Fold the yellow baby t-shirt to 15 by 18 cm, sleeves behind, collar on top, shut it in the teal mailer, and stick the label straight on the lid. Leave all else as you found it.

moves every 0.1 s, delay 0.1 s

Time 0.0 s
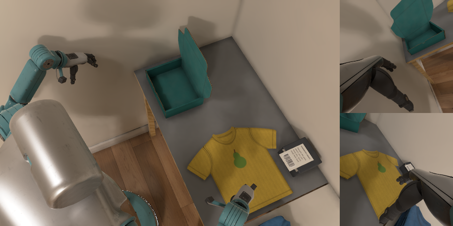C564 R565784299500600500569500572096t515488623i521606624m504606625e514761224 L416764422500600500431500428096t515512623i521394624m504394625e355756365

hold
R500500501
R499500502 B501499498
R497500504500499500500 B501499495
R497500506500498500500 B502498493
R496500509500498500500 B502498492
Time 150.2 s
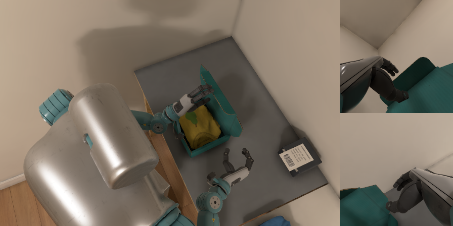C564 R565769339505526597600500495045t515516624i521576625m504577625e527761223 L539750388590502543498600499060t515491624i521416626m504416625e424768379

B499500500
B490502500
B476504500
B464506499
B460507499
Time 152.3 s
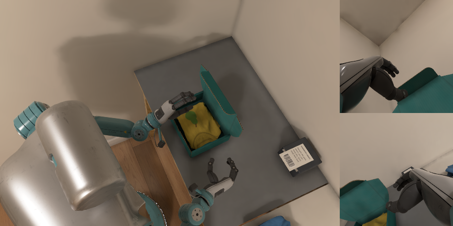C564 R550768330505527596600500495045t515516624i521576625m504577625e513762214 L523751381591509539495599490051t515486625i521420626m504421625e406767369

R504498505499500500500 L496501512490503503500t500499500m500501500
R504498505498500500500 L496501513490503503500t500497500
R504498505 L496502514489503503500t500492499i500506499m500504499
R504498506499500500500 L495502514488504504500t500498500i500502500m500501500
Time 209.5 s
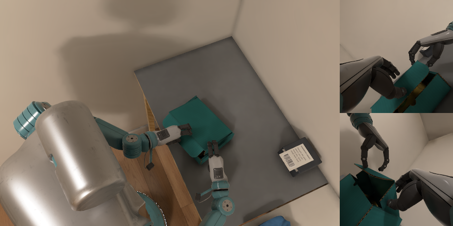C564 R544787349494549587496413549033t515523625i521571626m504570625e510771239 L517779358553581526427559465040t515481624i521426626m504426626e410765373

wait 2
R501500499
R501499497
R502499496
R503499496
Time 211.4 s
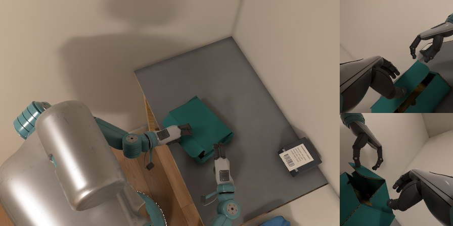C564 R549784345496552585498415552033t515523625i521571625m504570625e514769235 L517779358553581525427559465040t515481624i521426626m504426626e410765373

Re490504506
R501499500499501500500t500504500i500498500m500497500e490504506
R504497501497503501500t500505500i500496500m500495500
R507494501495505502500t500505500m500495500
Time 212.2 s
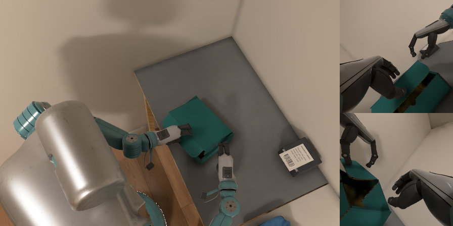C564 R553781346501560580506420560020t515530625i521566625m504563625e517768233 L517779358553581525427559465040t515481624i521426626m504426626e410765373

R512493504493506503500t500505500i500496500m500495500
R511494505493506503500i500496500m500495500e529483495
R510495507492507503500t500505500i500496500m500495500e507498507
R510496509491508503500t500505500i500495500m500495500e485514519
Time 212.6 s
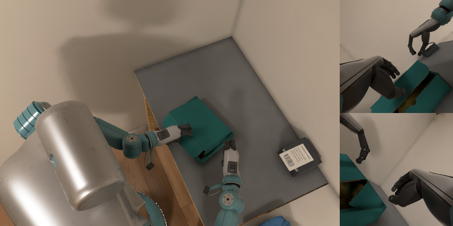C564 R558778347505569572515428568009t516535625i521561625m504557625e530760229 L517779358553581525427559465040t515481624i521426626m504426626e410765373

R510499513489510504500t500505500i500495500m500495500
R510501518488511505500t500505500i500495500m500496500
R509501524487511505500t499504500i500495500
R506501528487511505500t499502500e489506551
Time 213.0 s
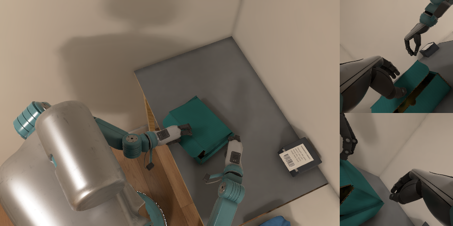C564 R562778353509579560528440575000t516540625i521555625m504551626e523767242 L517779358553581525427559465040t515481624i521426626m504426626e410765373

R504501532487511505500t500506498i500497499m500498499e499498549
R503501534487511504500t501512496i499493497m500496498e509491546
R502501534487511504500t502515494i499491496m500495497e514486544
R501501534487511504500t501507498i499496499m500498499e515482543
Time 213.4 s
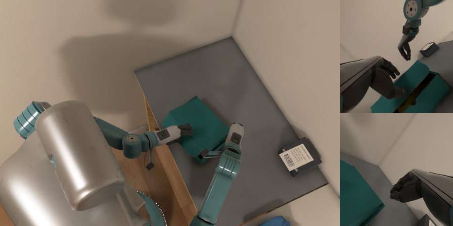C564 R565779365510590542545458579000t515543624i521553625m504550625e522767263 L517779358553581526427559465040t515481624i521426626m504426626e410765373

R500502532487510504500t501503499i500498499m501500500e513479542
R499502529488510504500t500502499i500499499e510477540
R497505526491508503500e508477534
R497508524493506503500m500499499e506478529
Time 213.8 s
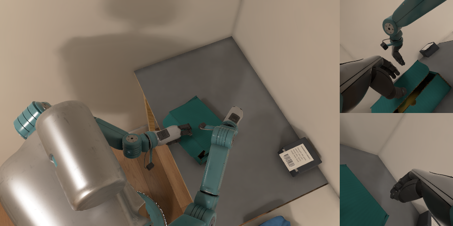C564 R565780378509597523559476577000t515543624i521553625m504550625e527758281 L517779358553581525427559465040t515481624i521426626m504426626e410765373

R496512523494505502500e504480526
R496515523495504502500e501480526
R496517521495504502500e499479525
R496518518496504502500m500499500e497478525
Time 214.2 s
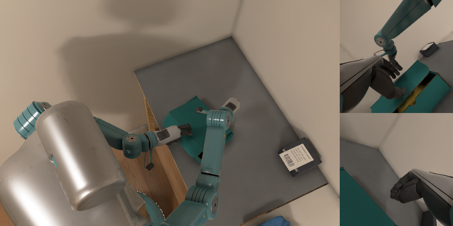C564 R563785388507599512566486574000t515543624i521554625m504550625e529749293 L517779358553581525427559465040t515481624i521426626m504426626e410765373

R497517513496503501500e497481520
R498515508497503501500t501503499i500497499e497484516
R499513504498502501500e498490510
R498511502e499495505
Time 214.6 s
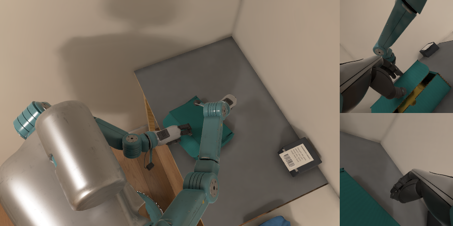C564 R562793394505600506570492571000t515543624i521554625m504550625e528740302 L517779358553581525427559465040t515480624i521426626m504426626e410765373

R498511500e499498502
R498509500e500499502
R498509500e499499502
R498509500e499500501
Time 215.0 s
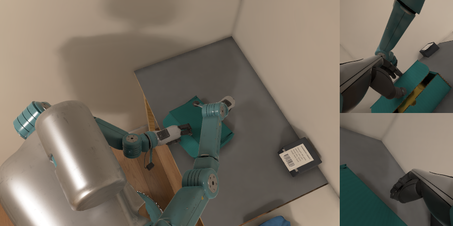C564 R561797394505600505571493571000t515543624i522554625m504550625e527739304 L517779358553581525427559465040t515481624i521426626m504426626e410765373

R497507500e499500501
R497506499
R499504499
hold
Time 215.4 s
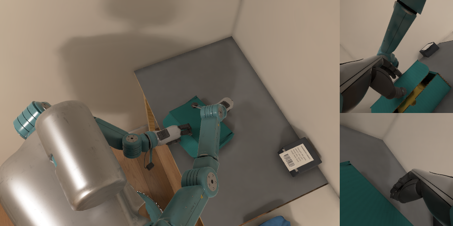C564 R560800394505600505571493570000t515543624i522554625m504550625e527739304 L517779358553581525427559465040t515480624i521426626m504426626e410765373

hold
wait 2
R499500500 L500501501
R498500499e505499498 L499501502
R498501498e506499497 L499500503
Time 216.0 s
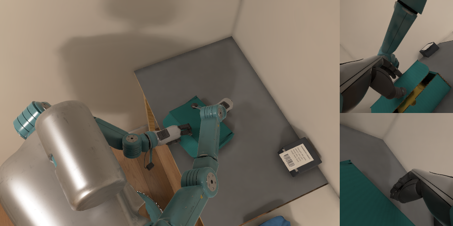C564 R560801394505600505571493571000t515543624i522554625m504550625e527739304 L517779358553581525427559465040t515480624i521426626m504426626e410765374

R499501497e505500497 L500500503
R498500498e505501497 L500500503
R497500498e505500497 L499500503
R498500498e504500497 L500500503
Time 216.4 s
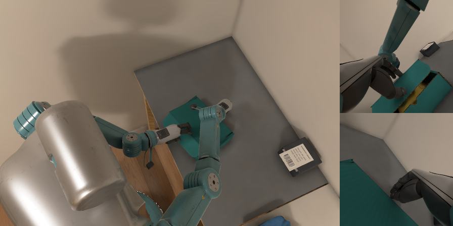C564 R559801393505600505571493570000t515543624i522553625m504550625e529739302 L517779359553581525427559465040t516481624i521426626m504426626e409765374

R499500498e503499498 L501500503
Re502499499 L501502503
R499500500t500503499 L502504503t499500501
L503505503
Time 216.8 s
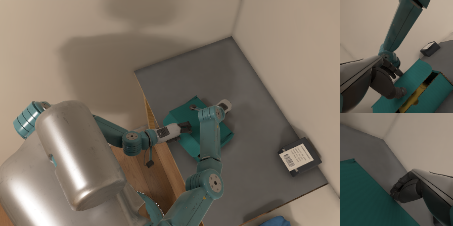C564 R558801392505600505571493571000t515544624i522554625m504550625e531739301 L517779361553581525427559465040t516481624i521426626m504426626e409764375

L504506503t499500500
L504506503
L504506504
L504505504t499500500
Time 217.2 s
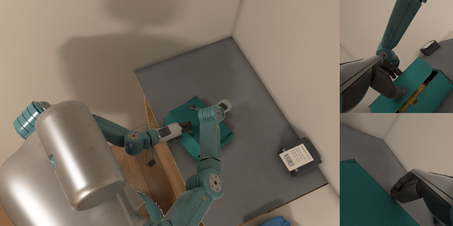C564 R558801393505600505571493571000t515544624i522554625m504550625e531739301 L518782362553581525427559465040t515481625i521426626m504426626e409764375

L504505504
L504504504
L505503504
Rt500502499 L505503504
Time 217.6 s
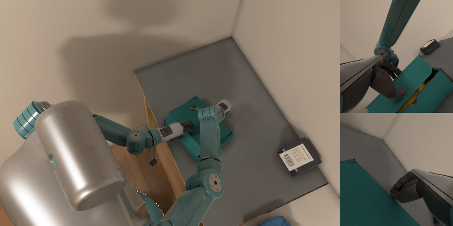C564 R558801392505600505571493571000t515544624i522554625m504550625e531739301 L520783363553581525427559465041t516481625i521426626m504426626e410764375

Ri500498499 L504503504
L504502504t498499499
L504502503
L504502503t498498499
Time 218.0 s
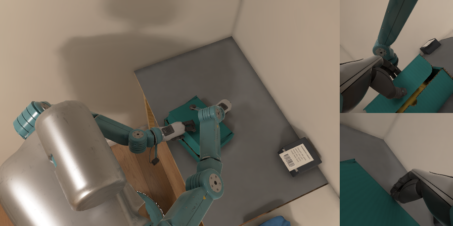C564 R558801393505600505571493571000t515544624i522554625m504550625e531738302 L521784365553581525427559465041t515482625i521426626m504426626e411764375

L503501503
Ri499498500 Lt499497500
Lt499496500
hold
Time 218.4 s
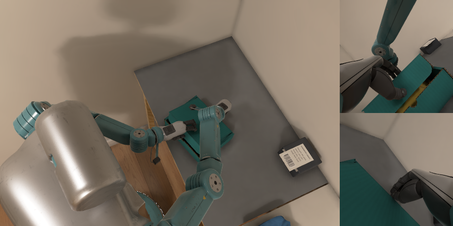C564 R558801393505600505571493571000t515544623i521554626m504550625e531738302 L522785365553581525427559465042t515483624i521426626m504426626e412764376

Lt499495500
Ri500497499
hold
L501502501501500499500t499495500
L501503502
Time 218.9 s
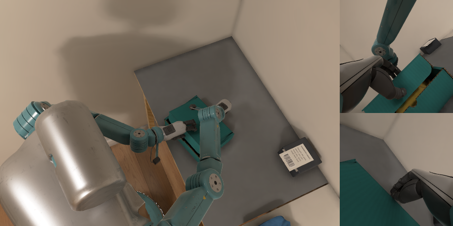C564 R558800393505600505571493571000t515544623i521554626m504550625e531738302 L522785365553581525427559465041t515482624i521426626m504426626e412764376

L501504501502500498500
L500505501503500498500t500497500
L500506501502500497500
L500506501502500497500
